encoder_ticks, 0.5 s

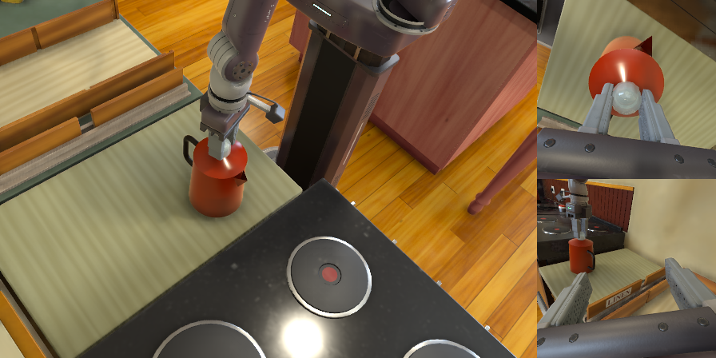R joints 88 76 -6 117 -131 -81 155, 233 -351 283, 71 70 -7, 68 -66 33, 94. L joints -15 38 31 97 0 14 -58, 407 97 183, 0 0 -100, 95 30 0, 35. Torso joints 888. Base. Camera 835 505 930, -48 -32 -81, -71 69 15
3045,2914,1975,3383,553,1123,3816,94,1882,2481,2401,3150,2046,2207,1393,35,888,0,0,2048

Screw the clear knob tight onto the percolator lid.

3044,2913,1975,3384,553,1123,3816,94,1882,2485,2403,3151,2042,2195,681,0,888,0,0,2048
